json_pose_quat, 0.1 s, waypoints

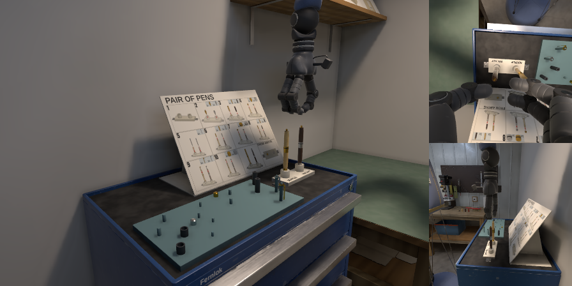R 628 -407 204, 0 0 -100, 16 99 0, 26, tips 0 -25 159, 15 24 160, -15 23 160. Base. Camera 304 400 312, 62 -75 -23, -77 -63 -2
{"arm": {"position": [0.628, -0.407, 0.204], "rotation": [0.000, 0.081, 0.997, -0.002], "gripper": 0.026, "thumb": [0.000, -0.025, 0.159], "index": [0.015, 0.024, 0.160], "middle": [-0.015, 0.023, 0.160]}, "base": [0.000, 0.000, 0.000]}

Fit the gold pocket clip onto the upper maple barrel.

{"arm": {"position": [0.629, -0.407, 0.204], "rotation": [0.001, 0.081, 0.997, 0.000], "gripper": 0.152, "thumb": [0.000, -0.091, 0.177], "index": [0.015, 0.089, 0.178], "middle": [-0.015, 0.090, 0.178]}}
